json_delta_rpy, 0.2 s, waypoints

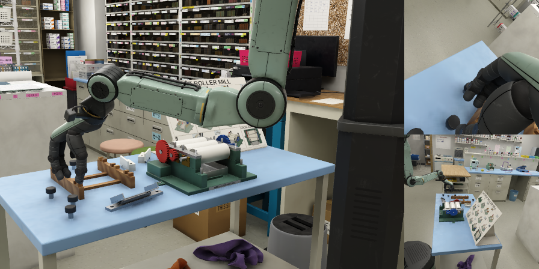R 561 71 86, -1 -1 -100, 98 -20 0, 39, tips 19 27 149, 31 85 150, 8 85 150, -14 49 80. Base. Camera -135 867 420, 39 -89 -22, -92 -40 2

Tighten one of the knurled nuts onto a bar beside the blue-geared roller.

{"arm": {"position": {"x": 0.1, "y": -0.8, "z": -9.7}, "rotation": {"roll": 0.4, "pitch": -0.3, "yaw": 0.0}, "thumb": {"thumb_x": 0.1, "thumb_y": 0.0, "thumb_z": 0.1}, "index": {"index_x": 0.0, "index_y": 0.0, "index_z": 0.1}, "middle": {"middle_x": 0.0, "middle_y": 0.1, "middle_z": 0.0}, "ring": {"ring_x": 0.0, "ring_y": -0.5, "ring_z": -0.2}}}
